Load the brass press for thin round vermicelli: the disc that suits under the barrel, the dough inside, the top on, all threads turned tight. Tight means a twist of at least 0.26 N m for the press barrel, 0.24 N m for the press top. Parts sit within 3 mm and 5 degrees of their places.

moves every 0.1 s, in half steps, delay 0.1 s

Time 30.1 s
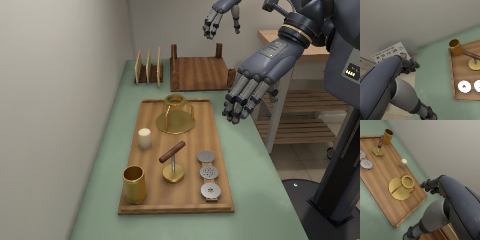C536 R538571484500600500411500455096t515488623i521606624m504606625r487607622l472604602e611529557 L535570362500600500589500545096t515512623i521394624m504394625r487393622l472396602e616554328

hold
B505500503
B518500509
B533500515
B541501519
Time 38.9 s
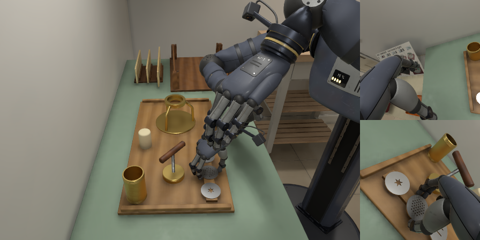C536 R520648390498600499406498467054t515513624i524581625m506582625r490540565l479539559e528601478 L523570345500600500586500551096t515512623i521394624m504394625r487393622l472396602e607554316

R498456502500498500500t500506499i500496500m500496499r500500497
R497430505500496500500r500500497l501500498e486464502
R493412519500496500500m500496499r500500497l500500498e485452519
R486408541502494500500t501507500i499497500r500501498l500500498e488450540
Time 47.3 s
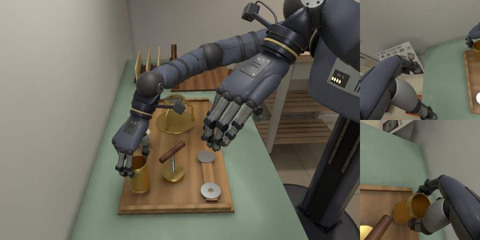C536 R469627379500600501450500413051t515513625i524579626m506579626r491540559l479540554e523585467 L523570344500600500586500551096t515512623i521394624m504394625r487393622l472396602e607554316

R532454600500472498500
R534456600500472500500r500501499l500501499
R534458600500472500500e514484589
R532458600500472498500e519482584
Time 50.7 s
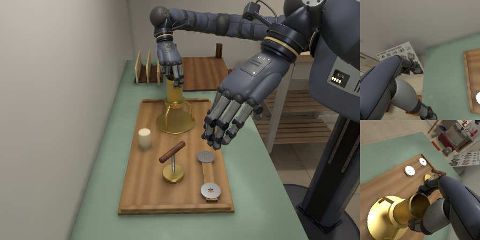C536 R493606461500600500532500405051t515513625i524578626m506579625r490544556l478542551e542576528 L523570345500600500586500551096t515512623i521394624m504394625r487393622l472396602e607554316

R502500502500542500500
R502500502500570500500
R502500502500592500500
R502500502500596500500
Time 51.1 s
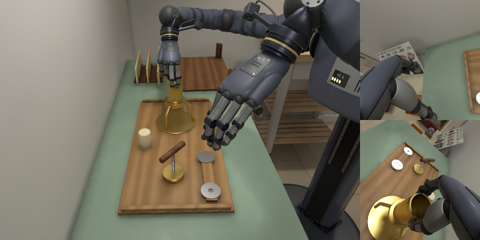C536 R493606461500600500493500400051t514513625i524578626m506579625r490544556l478542551e548574534 L523570345500600500586500551096t515512623i521394624m504394625r487393622l472396602e607554316

R500500502500592500500
R500500502500592500500
R502500502500592500500
R502500502500592500500t504521497
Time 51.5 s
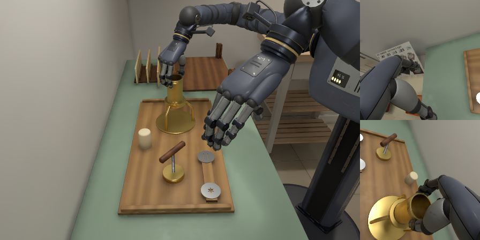C536 R493606461501600500430500429051t513513625i524578626m506579625r490544556l478542551e557568541 L523570345500600500586500551096t515512623i521394624m504394625r487393622l472396602e607554316

R502500502500596500500
R502500502502600500500
R502500500502602500500e435530447
R502500500502594500500
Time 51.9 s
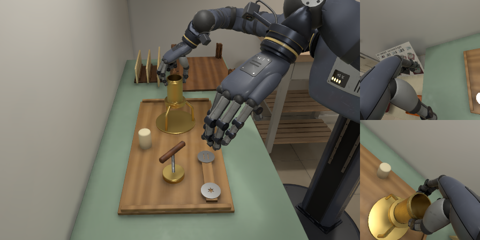C536 R493606461501600499400501494051t515514625i524579626m506580625r490544556l478542551e552572538 L523570345500600500586500551096t515512623i521394624m504394625r487393622l472396602e607554316

R502500500502570500500
R502500500502548500500
R504500499502540500500
R502500500502540500500
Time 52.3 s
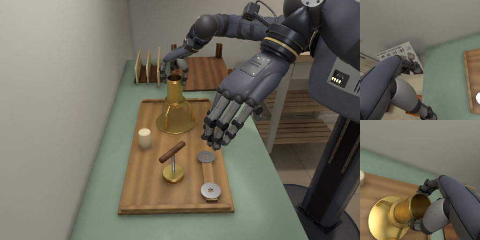C536 R493606461499600499409500542051t515514625i524579626m506580625r490544556l478542551e541576527 L523570345500600500586500551096t515512623i521394624m504394625r487393622l472396602e607554316

R502500500502538498500e475480469
R504500497502538498500e479444479
R502500500502540498500e483432478 Le500498500
R502500500502540498500e484434476 Le500498500
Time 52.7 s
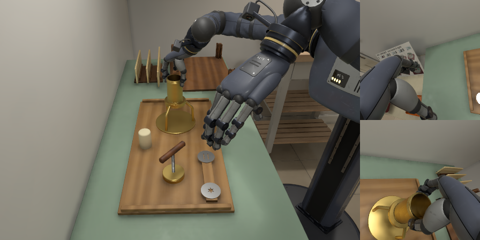C536 R493606461500600499425500566051t515514625i524579626m506580625r490544556l478542551e536572521 L523570345500600500586500551096t515512623i521394624m504394625r487393622l472396602e607554316

R502500500502540500500e486440474
R502500500500542500500e488446472
R502500500500560498500e486434460
R502500500500584498500e480428438
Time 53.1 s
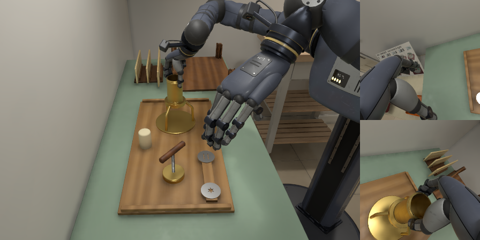C536 R493606461500600499451501587051t516514625i524579626m506580625r490544556l478542551e533559516 L523570345500600500586500551096t515512623i521394624m504394625r487393622l472396602e607553316

R502498500502582500500e485440442
R502498500502562500500e489466457
R500498500500536500500
R500498500500514500500
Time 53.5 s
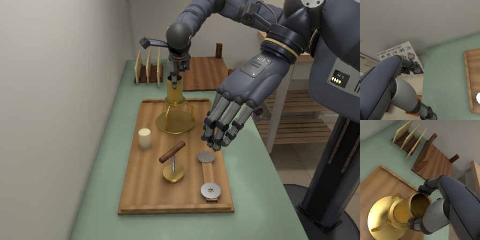C536 R493606461500600500502500600051t516514625i524579626m506579625r490544556l478542551e530547505 L523570345500600500586500551096t515512623i521394624m504394625r487393622l472396602e607554316

hold
hold
Rt500519497i498491499m500490499e502492500
R502502502500498500500t500508499i499496499m500495499e504484497
